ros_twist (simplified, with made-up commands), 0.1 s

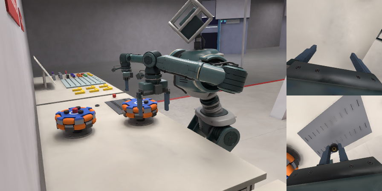R 392 -332 117, 0 0 -100, -9 -100 0, 24. L 361 339 173, 0 0 -100, -96 -27 0, 110. Base. Camera 566 1235 480, -17 -95 -26, -98 19 -4

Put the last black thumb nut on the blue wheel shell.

right_twist: {linear: {x: -0.001, y: 0.242, z: 0.033}, angular: {x: 0.01, y: -0.01, z: 1.01}}
right_gripper: {position: 0.001}
left_twist: {linear: {x: 0.000, y: 0.000, z: 0.000}, angular: {x: 0.00, y: 0.00, z: 0.00}}
left_gripper: {position: 0.110}
cmd_vel: {linear: {x: 0.000, y: 0.000}, angular: {z: 0.00}}
